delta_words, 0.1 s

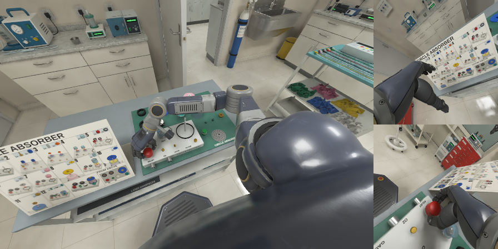R -179 542 239, 0 100 1, -77 1 -64, 43, tips 16 18 124, 23 76 126, 6 76 126, -10 41 63, -21 39 57. L -464 321 -12, 0 100 0, 50 0 -86, 96, tips 15 12 123, 21 -106 124, 4 -106 125, -13 -107 122, -28 -104 102. Base. Head -30 54. Camera 630, 0 81 59, 100 0 0

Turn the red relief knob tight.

R near 2 ccw 26 open 1t500500500i500499499m501500500r500500501l500500502 L right 0 B500500500
